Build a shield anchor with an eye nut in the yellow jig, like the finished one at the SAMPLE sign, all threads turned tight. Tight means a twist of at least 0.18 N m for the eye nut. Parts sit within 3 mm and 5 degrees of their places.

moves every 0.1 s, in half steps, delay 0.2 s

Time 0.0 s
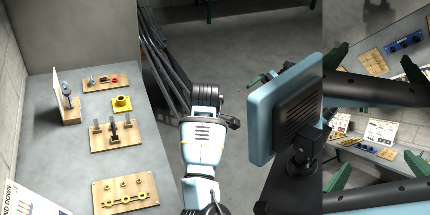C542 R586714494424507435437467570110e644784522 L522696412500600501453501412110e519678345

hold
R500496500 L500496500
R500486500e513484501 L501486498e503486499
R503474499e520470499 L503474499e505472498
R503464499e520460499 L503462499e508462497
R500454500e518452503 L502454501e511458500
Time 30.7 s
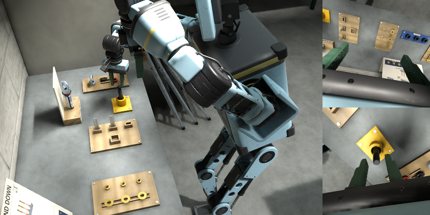C542 R440744555499600498401499517036e477694625 L475653466500600500523501403110e524636419

R456514410502472501500
R455516411502474501500
R455516411502474501500
R458518415502474501500
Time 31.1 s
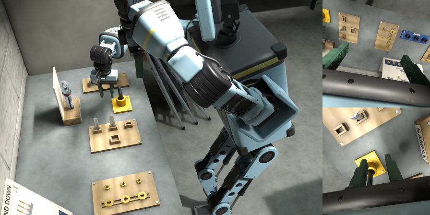C542 R431747535500600499400500496036e467695604 L475653466500600500523501403110e524636419

R462516423500476500500
R470512441499482502500
R479508460499488502500
R490504481
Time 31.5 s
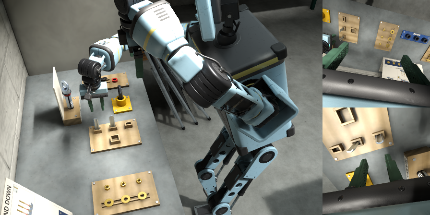C542 R424750519501600500402501480036e463696589 L475653466500600500523501403110e524636419

hold
hold
R498518499502500501500
R499538497
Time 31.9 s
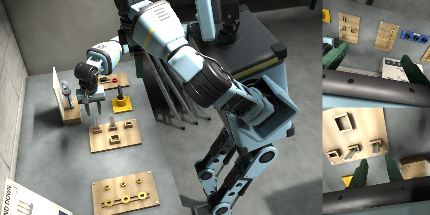C542 R422751515500600500403500476036e463696582 L475653466500600500523501403110e524636419

R499554497
R497558501499498502500
R499552502
R499540502500500500500
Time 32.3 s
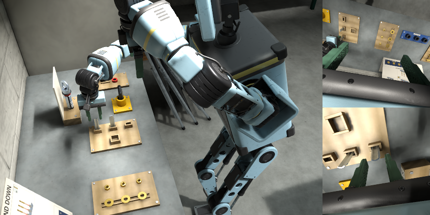C542 R422761515500600500403500476036e463701581 L475654466500600501523501403110e524636419

R500522500
hold
hold
R500500500500500500479
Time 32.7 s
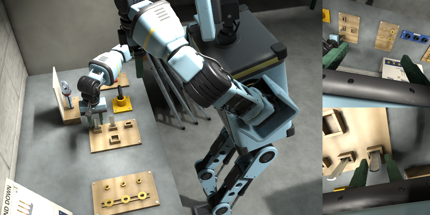C542 R422767515500600500403500476036e463704581 L475653466500600501523501403110e524636419

hold
hold
hold
hold
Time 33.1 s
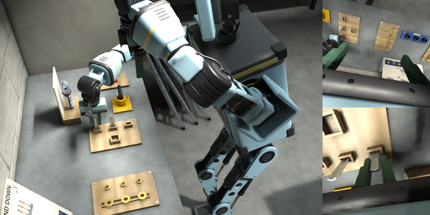C542 R422767515500600500403500476020e463704581 L475653466500600501523501403110e524636419

R500500500500500500494
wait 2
R500480500
R500456500
R501430503
R506418511500494500500
R512436539500462500500
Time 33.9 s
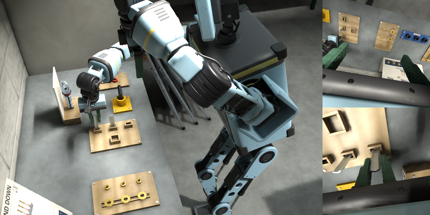C542 R422758515500600500403500476020e463700582 L475653466500600501523501403110e524636419

R520470568501426498500
R526490588501406498500
R528496593501402498500
R529500595503402497500e528492593
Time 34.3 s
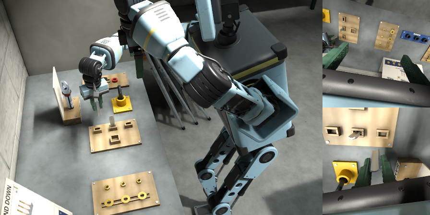C542 R426749528499600500424499434020e465696597 L475654466500600501523501403110e524636419

R529502595503402497500e532490588
R527500590503406499500
R525502583503412499500
R518500563501432498500
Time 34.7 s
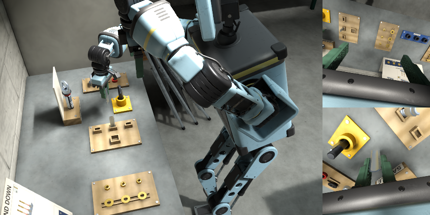C542 R431749549499600500487500401020e472694616 L475654466500600501523501403110e524636419

R514500542501454498500
R507500520503478499500
hold
R498500499500500500500
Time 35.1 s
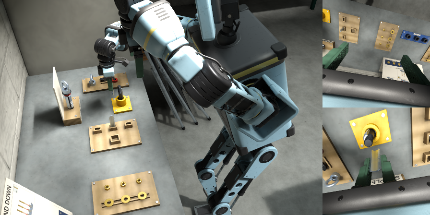C542 R434749559500600500524500403020e477694625 L475653466500600501523501403110e524636419

hold
R502502501
R512510503
R522520504497498501500
